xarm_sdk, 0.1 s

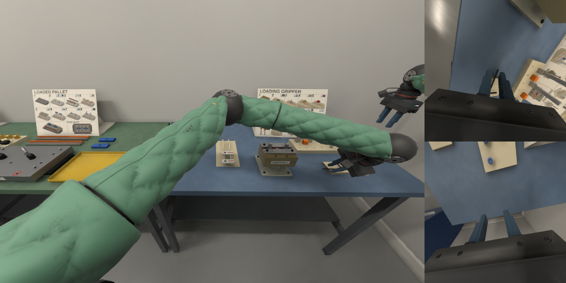R 929 -659 185, 0 0 -100, 98 21 0, 36. L 680 -391 71, 45 17 -88, 83 29 48, 16. Base. Camera 150 10 516, 79 19 -58, 23 -97 -1
right.set_servo_cartesian([929.3, -658.7, 184.9, -179.9, -0.2, 102.4])
right.set_gripper_position(276)
left.set_servo_cartesian([679.7, -391.4, 70.9, 151.6, -0.4, 109.8])
left.set_gripper_position(123)
base.move(0.0, 0.0, 0.0)

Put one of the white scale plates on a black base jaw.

right.set_servo_cartesian([929.6, -657.6, 185.4, -180.0, -0.1, 102.4])
left.set_servo_cartesian([656.3, -351.4, 93.8, 154.2, 2.6, 116.3])
base.move(0.0, -0.1, 0.0)
